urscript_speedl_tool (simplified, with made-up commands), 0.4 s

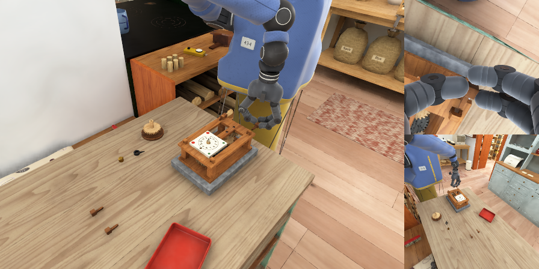R 220 566 723, 0 100 0, 93 0 -36, 2, tips 0 -15 158, 15 5 158, -15 15 160. Base. Camera 687, 2 65 76, 100 -4 0

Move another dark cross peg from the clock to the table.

speedl(in_tool([-0.071, -0.054, -0.126, 0.00, 0.00, 0.00]), a=5)
rq_move(255)
set_thumb([0.000, 0.000, 0.000])
set_index([0.000, -0.003, 0.000])
set_middle([0.000, 0.000, 0.000])
set_base([0.000, 0.000, 0.000])
